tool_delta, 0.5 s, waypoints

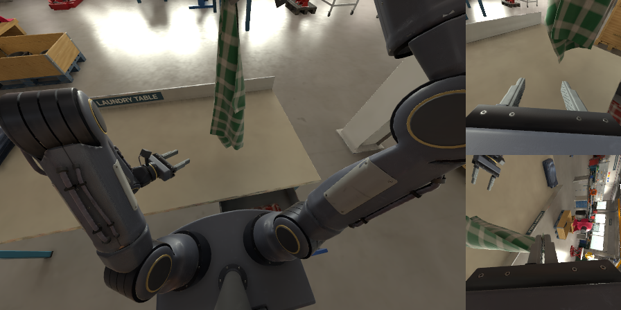R 2 90 445, -84 50 21, -49 -87 13, 3. L -223 567 351, 57 41 72, 79 0 -62, 65. Base. Head -12 57. Camera 1569, 0 84 54, 100 0 0

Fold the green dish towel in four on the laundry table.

R505495505500528484502 L500500500
